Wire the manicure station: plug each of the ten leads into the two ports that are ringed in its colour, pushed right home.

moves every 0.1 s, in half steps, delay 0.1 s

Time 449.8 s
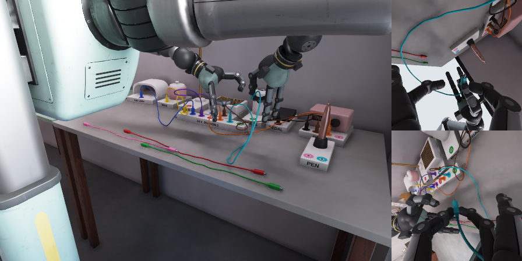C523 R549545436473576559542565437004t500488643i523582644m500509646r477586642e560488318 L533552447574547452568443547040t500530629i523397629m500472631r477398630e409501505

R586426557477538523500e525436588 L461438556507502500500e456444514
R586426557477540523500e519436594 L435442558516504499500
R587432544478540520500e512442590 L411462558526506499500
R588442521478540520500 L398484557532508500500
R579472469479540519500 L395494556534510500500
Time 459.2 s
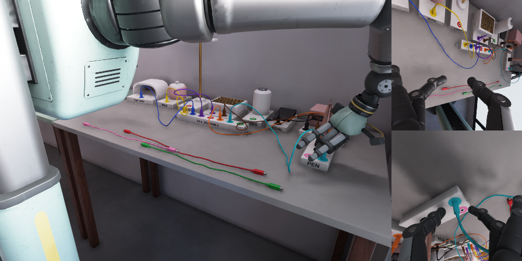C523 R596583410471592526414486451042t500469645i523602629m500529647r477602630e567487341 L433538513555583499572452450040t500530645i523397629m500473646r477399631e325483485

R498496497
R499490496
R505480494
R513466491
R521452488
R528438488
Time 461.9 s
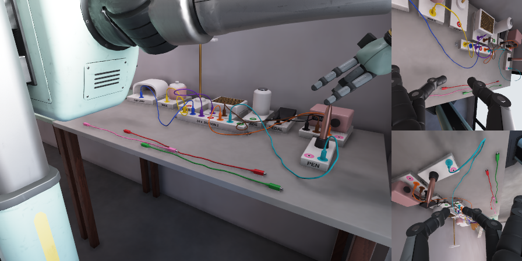C523 R591538402466580549417499445022t500478644i523602629m500518645r477601630e560484319 L433538512555583500572452450040t500530645i523397629m500473646r477399631e325483485

R402568503455470468500m500503501
R401572498452472456500i500503498
R403568497466474458500
R403572494483476468500
R412580493491478480500i500501499
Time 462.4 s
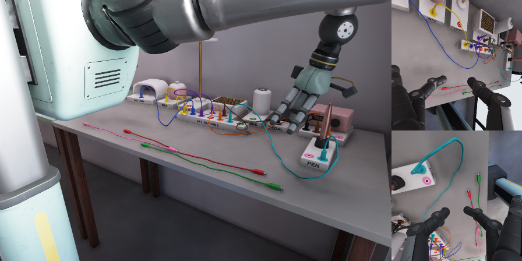C523 R563560403486599508434497425027t500477645i523602630m500521646r477603629e562479325 L433538513555583499572452450040t500530645i523397629m500473646r477399631e325483486

R421586495492478486500e517508545
R442580497493480490500e518516551
R463570496494482492500e514518551
R484552499495488493500e512512538
R493540497498492497500
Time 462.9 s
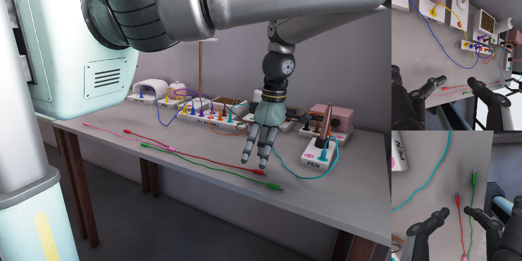C523 R548581402498600499449498414027t500477645i523603629m500521646r477603629e566482338 L433538513555583499572452450040t500530645i523397629m500473646r477399631e325483485

R498526497
R500514497
R500504500
hold
R499498498
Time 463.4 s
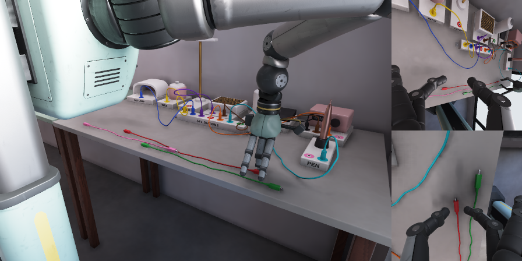C523 R547586402499600498451498413027t500477645i523602629m500521646r477603629e567483339 L433538513555583499572452450040t500530645i523397629m500473646r477399631e325483485

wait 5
R500500497
hold
hold
hold
R499506498t500503500m500497500
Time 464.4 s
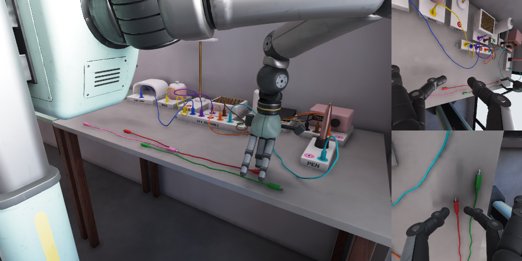C523 R548586402499600499451498413027t500477645i523603629m500521646r477603629e567483339 L433538513555583499572452450040t500530645i523397629m500473646r477399631e325483485

R500514497t500504500m500496500
R500518497t500504500m500496500e502512506
R500518497t500504499m500494498e501520504
R500518497t500514495i500495504m500479492r500497502e501518504
R499518498t500501501i500501500m500500501r500500499e502512506
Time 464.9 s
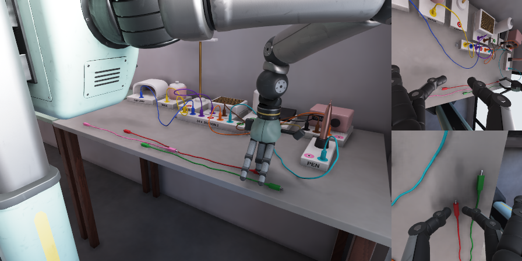C523 R548591402499600498451498413017t500481644i523602629m500515645r477603629e567487340 L433538513555583499572452450040t500530645i523397629m500473646r477399631e325483485

R499512498t500507498i500498502m500492497r500498501e501510504
R499508498t500495503i500502498m500511505r500502498e500504507
R499506498t500495502m500510504r500501499e501504504
Rm500511504
Rt500495502m500504501r500501500
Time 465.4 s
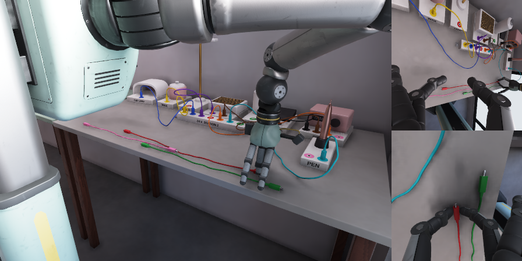C523 R548593402499600498451498413014t500485644i523601630m500516647r477602629e567488340 L433538513556583499572452450040t500530645i523397629m500473646r477399631e325483485

Rt500494502m500501500
Rt500498501m500498500
Rt500503501m500495500
Rm500495500
Rt500504501m500494500
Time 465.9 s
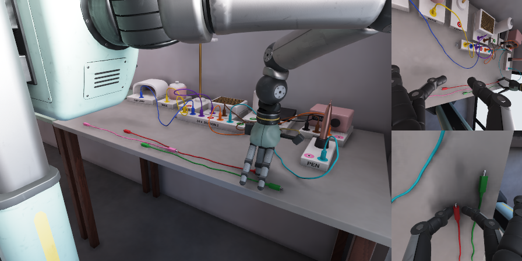C523 R548593402499600499451499413012t500485645i523602629m500515647r477603629e567488340 L433538513555583499572452450040t500530645i523397629m500473646r477399631e325483486

Rt500504500m500494499
Rt500501500m500497499
Rt500504498i500498502m500492497r500499501
Rt500507496i500496504m500488494r500495504
Rt500508496i500494505m500487494r500492506
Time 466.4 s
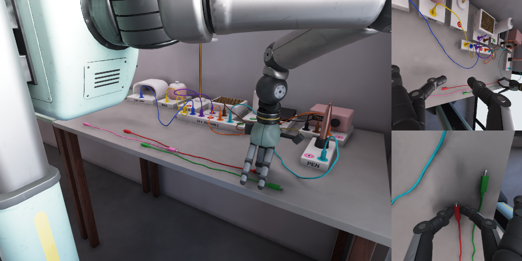C523 R548593402500600499451499413008t500487645i523602629m500513647r477602630e567488340 L433538513555583499572452450040t500530645i523397629m500473646r477399631e325483485

Rt500509497i500494505
Ri500494505r500494505
Ri500493505r500493504
Ri500493505r500493504
R498500494i500493504r500493504 L502498496
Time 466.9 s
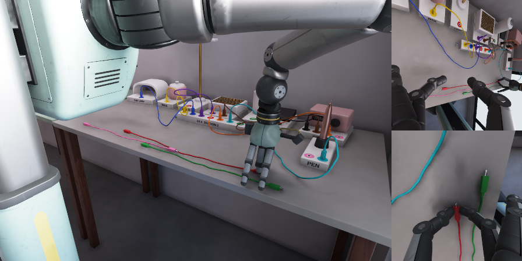C523 R548593402499600499451499413007t500487645i523594636m500511646r477593637e567488340 L433538513555583499572452450040t500530645i523397629m500473646r477399631e325483485

R497488495i500493504r500493504 L512496486
R497468500498498501500i500493504r500493504 L527494476
R491448511503496505500t500509496i500493504r500493504 L544494465
R481436528508492511500i500494503r500494503 L557492453e538468527
R466436549514486520500 L574490438
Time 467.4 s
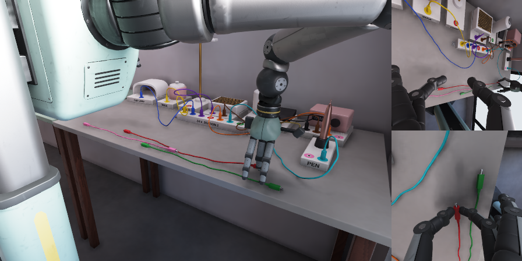C523 R546585403496600500453499412006t500487645i523582643m500511646r477581644e567486337 L441537507555583499572452450040t500530645i523397629m500473646r477399631e330479490

R452438568520482525500 L587488432
R441444580523482526500i500498501 L595490426
R439454584523482526500e503484529 L592494429e599452540
R437456588526482526500e504486534 L582500435
R436454586527482525500e505492531 L566504449
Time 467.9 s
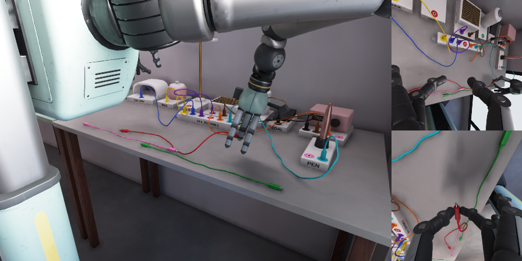C523 R533571421476596514466506406006t500488645i523579645m500512646r477578645e567483341 L462535491555584500572452450040t500530645i523397629m500473646r477399631e349469499

R436456584527484525500e502498535 L545508466
R436456586529484524500 L530510477
R434456588530484523500 L517508486
R434456588530486523500 L510504493
R436458586530486523500 L502502496
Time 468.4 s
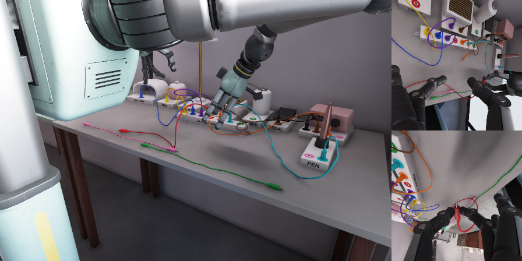C523 R514558448450580533479526406006t500488645i523578645m500512646r477578645e568482353 L475538482555583500572452450040t500530645i523397629m500473646r477399631e365465503

R436460586532486521500
R435462585531488520500e499516557
R432466584533490519500e499522557
R436476572530492518500e498524553
R447488554525494514500e497526544
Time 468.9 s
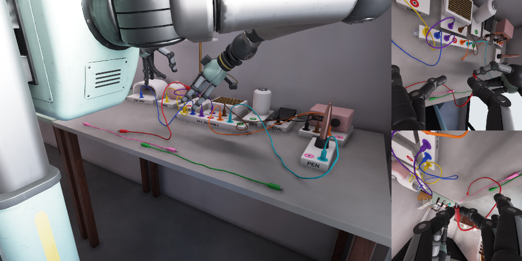C523 R496548471433558545484548414006t500488645i523578645m500512646r477578645e568487368 L475538482555583500572452450040t500530645i523397629m500473646r477399631e365465503

R458494537517496510500e498526536
R467502523512498506500e497524527
R478502513
R487500506
R494500502
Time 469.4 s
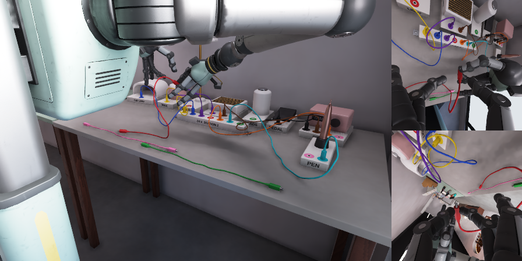C523 R487547480427548549483557419006t500488645i523578645m500512646r477578645e567491374 L475538482555583500572452450040t500530645i523397629m500473646r477399631e365465503

hold
hold
hold
hold
hold
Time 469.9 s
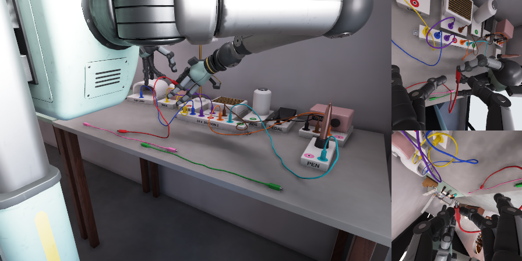C523 R486547480428548549483557419006t500488645i523578645m500512646r477578645e567491375 L475538482555583500572452450040t500530645i523397629m500473646r477399631e365465503

L500498497
hold
hold
L499498498
hold
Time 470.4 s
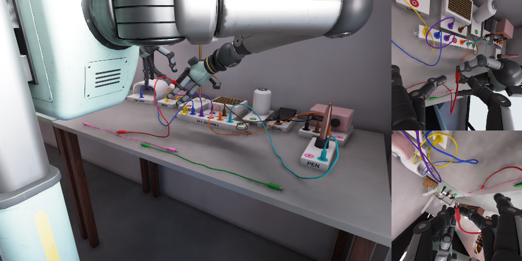C523 R486547480428548549483557419006t500488645i523578645m500512646r477578645e567491375 L475538482555583500572452450040t500530645i523397629m500473646r477399631e365465503

Lt500498500m500501500r500498498
L504508495499498498500t500495500m500505500
L509516491497494495500
L510520490495492493500t500495500m500505500
L508522490495494493500t500495500m500505500
L510522490t500495500m500505500
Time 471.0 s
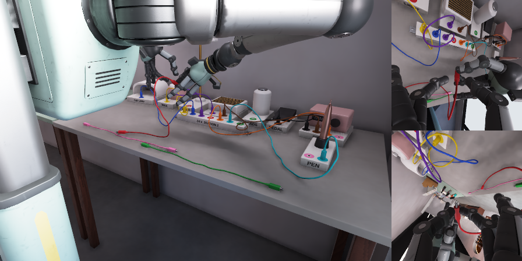C523 R487547480428548549483557419006t500488645i523578645m500512646r477578645e567491375 L477542480559581500572448455029t500525645i523397629m500478646r477400632e366468505

L510520493t500495500m500505500
L508514494t500495500m500505500
L504508495t500495500m500505500
Lt500495500m500505500
Lt500495500m500505500
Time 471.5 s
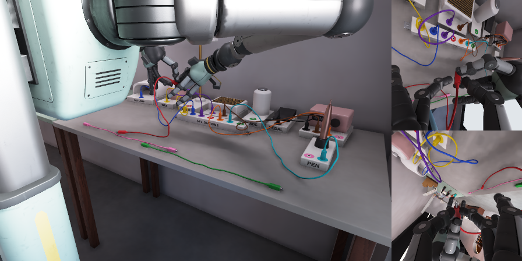C523 R487547480428548549483557419006t500488645i523578645m500512646r477578645e567491375 L479546480559581500572447455015t500518645i523397629m500486647r477400632e369470506

Rm500489496 L499498498t500495500m500505500
Lt500495500m500505500
Lt500499499m500502499
Lt500484492i500503503m500525486r500499499
Lt500470482i500506505m500544467r500502502
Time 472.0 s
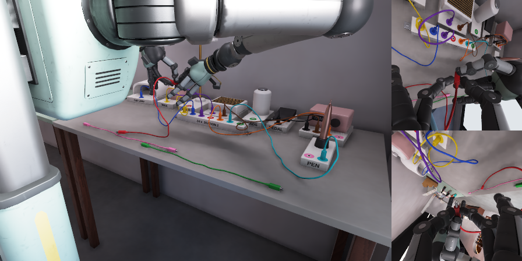C523 R487547480428548549483557419007t500488644i523578645m500512647r477578645e567491375 L479546480559581500572447455009t500515645i523397629m500488647r477400632e369470506

Lt500461471i500506505m500552450r500505504
Lt500462473i500506505m500550452r500507505
Li500506505m500551452r500507505
Li500506505r500507505
R499500498 Li500506504r500507504
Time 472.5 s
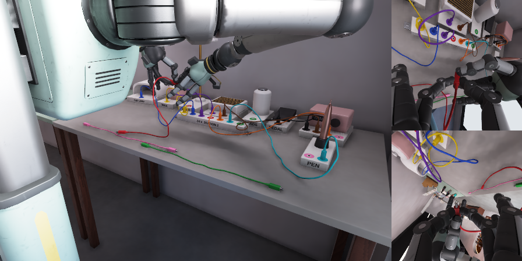C523 R486547480428548549483557419006t500488644i523578645m500512647r477578645e567491375 L479546480559581500572447455004t500512643i523407637m500490645r477409638e369470506

Rt500506497m500492497
Rt500501499m500498499 Li500503502r500504502
Rt500499500m500501500 Li500504503r500506503
hold
Rt500499500m500501500 Li500502501r500505503
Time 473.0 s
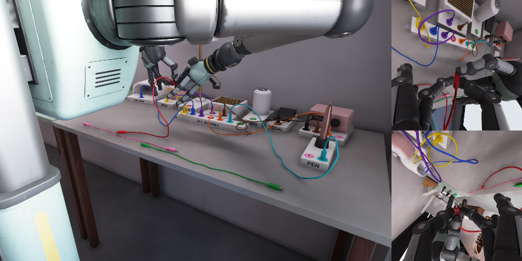C523 R486547480428548549483557419009t500486645i523578645m500513647r477578645e567491375 L479546480559581500572447455004t500512643i523412641m500490645r477417643e369470506

Rt500499500m500501500 Li500499499r500504502
Rt500496500m500504500
Rt500492500i500510495m500507500r500510495
Rt500487500i500514492m500510500r500516491
Rt500487500i500518489m500511500r500519488
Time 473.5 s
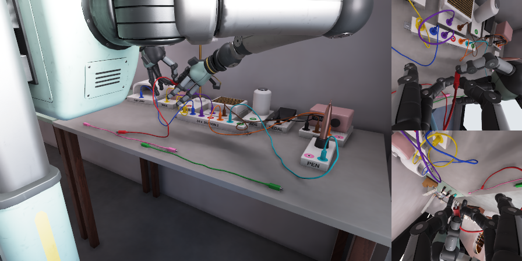C523 R486547480428548549483556419023t500479645i523585642m500520647r477586641e567491375 L479546480559581500572447455004t500512643i523416643m500490645r477422645e369470506

Rt500491500i500515489r500513491
Ri500511492r500510492
Rr500506495
Ri500503498
Ri500504496r500502498
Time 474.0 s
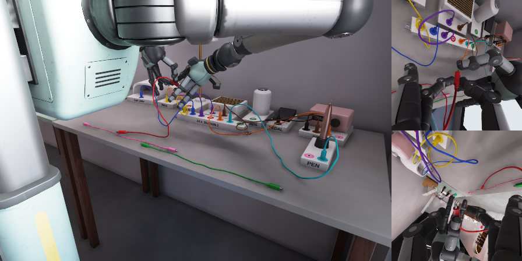C523 R486547480428548549483557419039t500471645i523599632m500527647r477601631e567491375 L479546480559581500572447455004t500512643i523416643m500490645r477422645e369470506

Ri500503497
R502496496r500501499 L494496499
R510490490 L482492505
R521482485 L468486517496494501500
R533470481 L459486536488482504500
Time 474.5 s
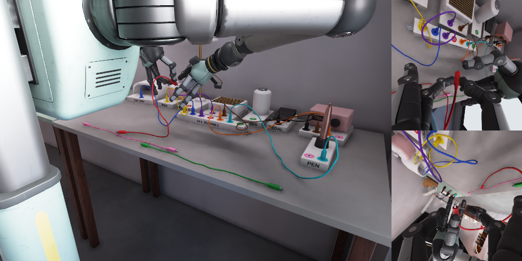C523 R489545478428548549483557419039t500470645i523602629m500528647r477602629e568490372 L476544481559581500573447457004t500512643i523416643m500490645r477422645e365470505

R543460485 L459488560479466505500
R548450496 L463492587467448506500e458508488
R556444500502500496500 L468496608459432507500e470506492
R566446483507496485500 L473502614457428508500e486506498
R576456454514492471500 L480506611459428507500e507504503
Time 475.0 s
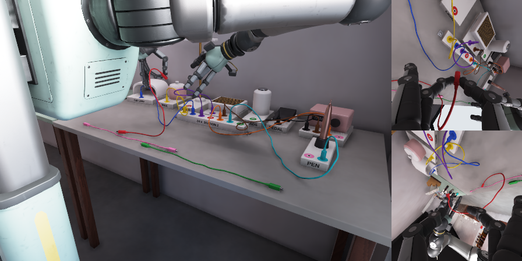C523 R504532476430550550486559421039t500470645i523602629m500528647r477602629e568484362 L466543506553585502583447515004t500512643i523416643m500490645r477422645e354472502

R579480432519486455500 L492510611460426506500
R584500421521482443500 L509516606462426505500
R585512419521478439500e489474429 L533530599463426506500
R583516420518476436500 L555542586465424505500
R586518420516474435500 L574550570466422504500
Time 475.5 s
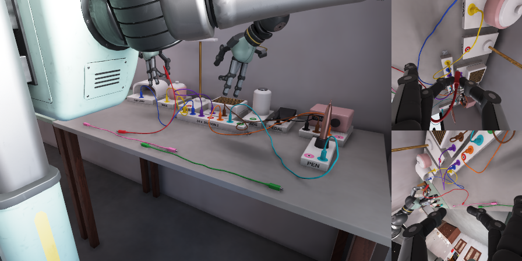C523 R525531458449569552526570433039t500470645i523602629m500528647r477602629e567478345 L470549532546588504556467576004t500512643i523416643m500490645r477422645e363474505

R581518421512472438500 L582558557468420503500
R568514433509476447500 L580570544470422502500
R553512446506480457500 L569578535471424501500
R538508461503486469500 L548576523477434502500
R525506473501490480500 L528566512483448500500
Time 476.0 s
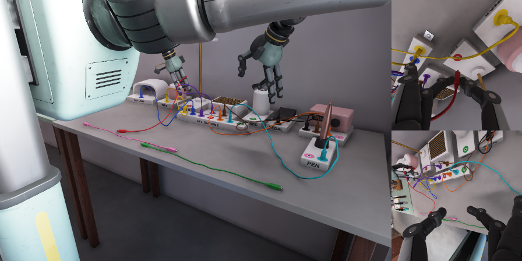C523 R545536439476583551570551450039t500470645i523602629m500528647r477602629e563480327 L490570547538592509485497599004t500512643i523416643m500490645r477422645e397487509

R515502482500496490500 L513552505487462499500
R506500491 L506538501493476500500
L504520499497490500500
L502510499
L499504498502500499500
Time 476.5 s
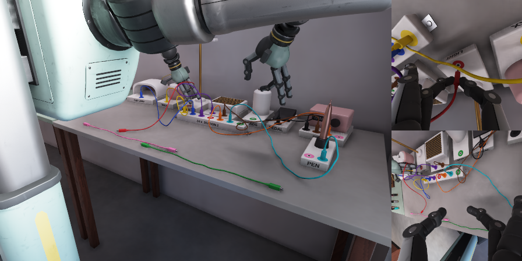C523 R548537437479583551573548452039t500470645i523602629m500528647r477602629e563482325 L493579548536593510465504594004t500512643i523416643m500490645r477422645e402493508

hold
hold
hold
hold
hold
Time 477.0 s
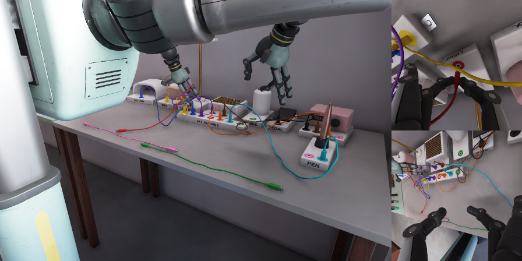C523 R548537437479583551573548452039t500470645i523602629m500528647r477602629e563482325 L493579547536593510465503594004t500512643i523416643m500490645r477422645e402494508

hold
hold
L496496501
hold
hold
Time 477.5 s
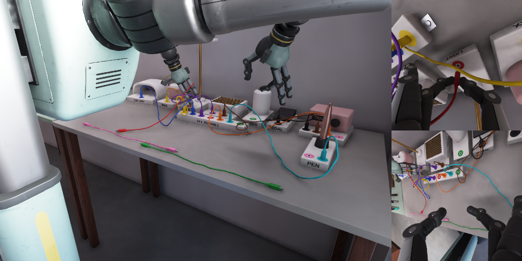C523 R548537437479583551573548452039t500470645i523602629m500528647r477602629e563482325 L492579548536593511465503594004t500512643i523416643m500490645r477422645e402493508

hold
L496506501492502499500
L494514502485506496500
L494514502
L494510499
L496510498
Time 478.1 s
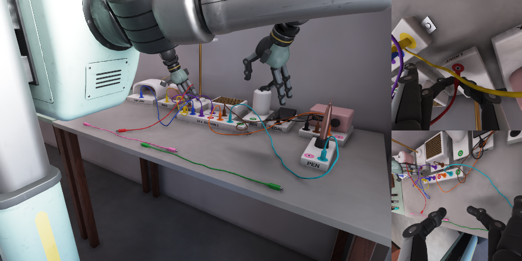C523 R548537437479583551573548452039t500470645i523602629m500528647r477602629e563482325 L492582548538592503468510594004t500512643i523416643m500490645r477422645e403495508

L496512498
R497496500 L499514498e509502496
L496518498
L494522499
L494528499
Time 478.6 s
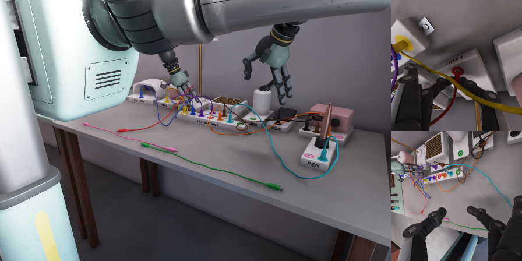C523 R548536437479583551573548452039t500470645i523602629m500528647r477602629e563482326 L492584548538592504468510594004t500512643i523416643m500490645r477422645e403496507

L493528497
L494524499
hold
hold
L494510499
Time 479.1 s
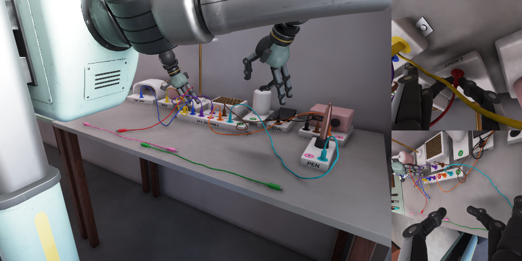C523 R548536437479583551573548452039t500470645i523602629m500528647r477602629e563481326 L492585548539592504468510594004t500511642i523416643m500489645r477422645e403497507

L496500501
L496498501
L496498501
hold
L496498501
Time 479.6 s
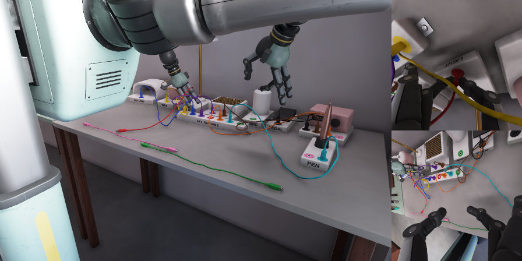C523 R548536437479583551573548452039t500470645i523602629m500528647r477602629e563482326 L492585548538592503468510594004t500511642i523416643m500489646r477422645e404496507

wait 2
L496498501500500500500t500468479i500494496m500548458r500498499
Lt500486492i500493496m500528482r500489494
Lt500509501i500487491m500496498r500482489
Lt500518503i500483487m500483501
Lt500520502i500488490m500481501r500487491
Li500492493m500483502r500490492
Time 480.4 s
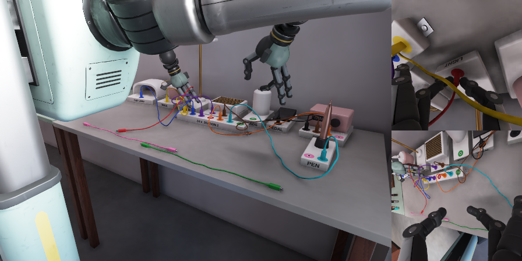C523 R548536437479583551573548452039t500470645i523602629m500528647r477602629e563482326 L492585548538593503468510594022t500520644i523402634m500481646r477406636e404496507

Lt500507500m500494500
Lt500502500
Lt500499500m500502500
hold
L493492497
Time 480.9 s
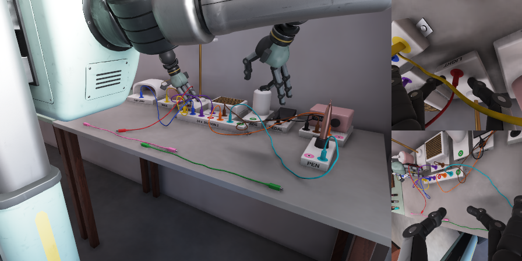C523 R548536437479583551573548452039t500470645i523602629m500528647r477602629e563482326 L492585548538593503468510594042t500530645i523397629m500471646r477397629e404496507

L485480496
L473462500
L459446504
L452438522
L448438541
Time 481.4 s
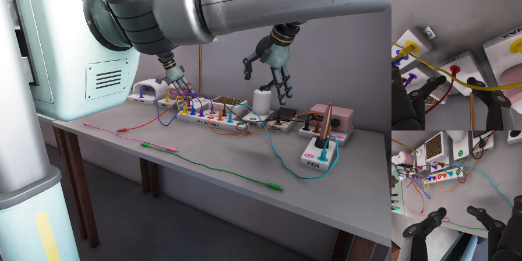C523 R548536437479583551573548452039t500470645i523602629m500528647r477602629e563482325 L484575550538592503468510594040t500530645i523397629m500472647r477397629e395491509

L452432546
L456422531
L456414511
L460416492
L461428483
